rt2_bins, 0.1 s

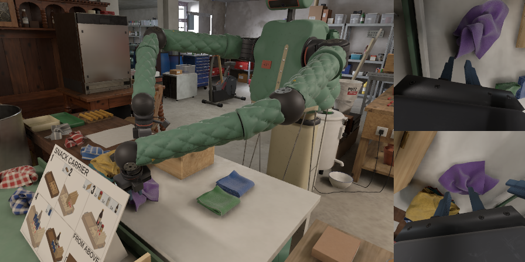R 869 -64 157, 0 0 -100, 45 90 0, 41. L 984 57 85, -20 -36 -91, -98 6 20, 26. Camera 1325 798 616, -60 -72 -35, -77 63 2

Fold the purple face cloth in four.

0 128 128 128 128 128 128 160 128 126 123 132 129 126 195
